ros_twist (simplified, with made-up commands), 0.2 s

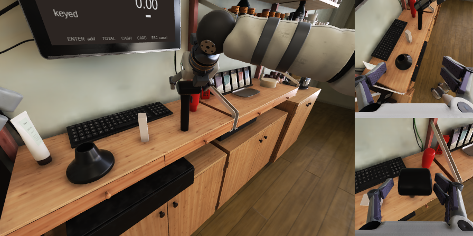R 633 -31 183, 76 14 -63, 18 -98 0, 94. L 320 229 261, 61 -34 -71, -53 -84 -6, 120. Camera 151 1 329, 87 1 -49, 1 -100 0

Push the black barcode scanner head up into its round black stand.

right_twist: {linear: {x: 0.073, y: 0.012, z: -0.062}, angular: {x: 0.00, y: -0.02, z: 0.00}}
right_gripper: {position: 0.091}
left_twist: {linear: {x: 0.000, y: 0.000, z: 0.000}, angular: {x: 0.00, y: 0.00, z: 0.00}}
left_gripper: {position: 0.120}
